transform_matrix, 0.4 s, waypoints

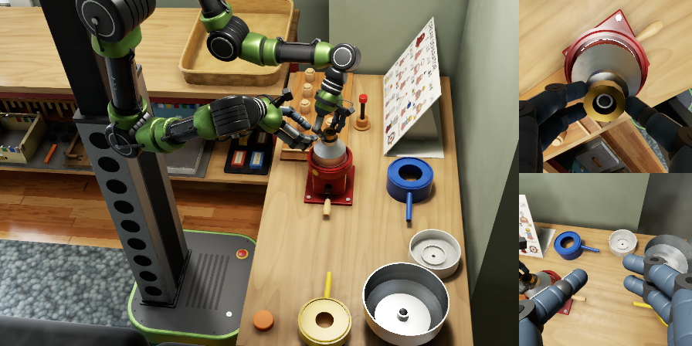R 472 -189 1212, 74 20 -64, 26 -96 0, 34, tips 0 -26 145, 12 25 147, -12 25 147. L 501 82 973, 1 1 -100, -62 -78 -2, 33, tips 0 26 145, 12 -25 146, -12 -24 146. Base. Camera 614 -1252 2190, -17 68 -72, 98 16 -9
right matrix: 0.621 0.262 0.738 0.472 0.166 -0.965 0.203 -0.189 0.766 -0.003 -0.643 1.212; gripper: 0.034; thumb: 0.000 -0.026 0.145; index: 0.012 0.025 0.147; middle: -0.012 0.025 0.147
left matrix: 0.783 -0.621 0.013 0.501 -0.621 -0.783 0.011 0.082 0.003 -0.017 -1.000 0.973; gripper: 0.033; thumb: 0.000 0.026 0.145; index: 0.012 -0.025 0.146; middle: -0.012 -0.024 0.146
base: 0.000 0.000 0.000

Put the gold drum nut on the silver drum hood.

right matrix: 0.621 0.262 0.739 0.471 0.167 -0.965 0.202 -0.189 0.766 -0.002 -0.643 1.213
left matrix: 0.987 0.163 -0.008 0.502 0.163 -0.986 0.017 0.082 -0.005 -0.018 -1.000 0.972; gripper: 0.041; thumb: 0.000 0.030 0.145; index: 0.012 -0.029 0.146; middle: -0.012 -0.027 0.146
